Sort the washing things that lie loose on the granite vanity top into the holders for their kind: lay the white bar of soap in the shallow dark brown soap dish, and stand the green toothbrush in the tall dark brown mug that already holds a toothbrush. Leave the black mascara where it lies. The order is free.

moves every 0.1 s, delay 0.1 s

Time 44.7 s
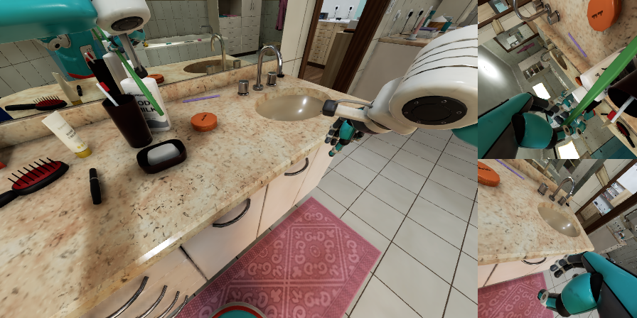C545 R545547307486599504531501595024t510514582i516548583m504547583r493527544l486525539e584526255 L443513342414540531467502406007t509479583i516463583m504462583r494474538l486474534e438504271

L463473513508503521500
L465480511507503516500
L470489509505502511500
L481499506
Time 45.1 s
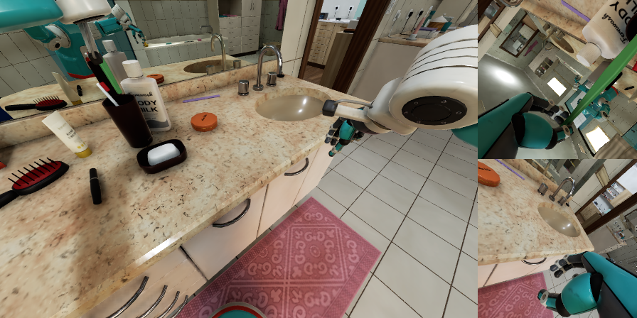C545 R545547307486599504531501595024t510514582i516548583m504547583r493527544l486525539e584526255 L428502348408512537463502407007t509479583i516463583m504462583r494474538l486474534e435505269

L491506502
L497506499500500500500
hold
L501500498
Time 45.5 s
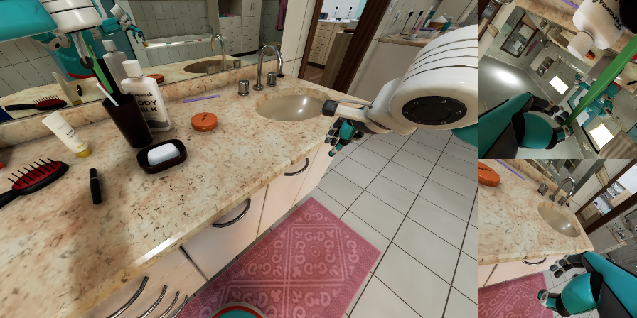C545 R545547307486599504531501595024t510514582i516548583m504547583r493527544l486525539e584526255 L424504349408509537463502407007t509479583i516463583m504462583r494474538l486474534e433507269

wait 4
L501499498
Lt503485495r500499499l500499500
hold
hold
L501505497498500498500
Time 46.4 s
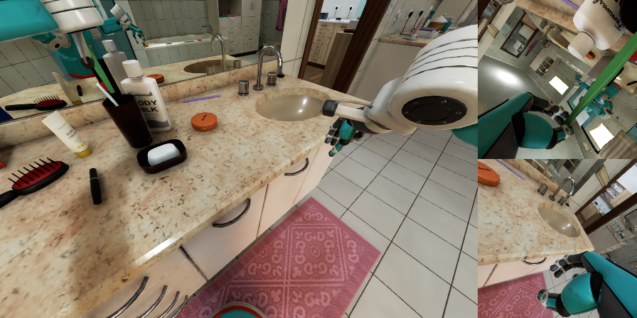C545 R545547307486599504531501595024t510514582i516548583m504547583r493527544l486525539e584526255 L425504349408509537463502407007t510479583i516463583m504462583r494473537l486473534e433507269

L501511497496500495500
L501519497497500495500
L501527497498500497500
L499533493
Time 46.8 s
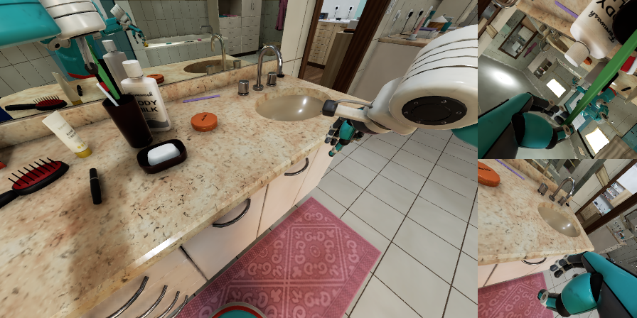C545 R545547307486599504531501595024t510514582i516548583m504547583r493527544l486525539e584526255 L425509349408515537463501407007t510479583i516462583m504463583r494473537l486473534e432508269

L498535489499500499500
L498536490
L499537493
L501535496e496517505
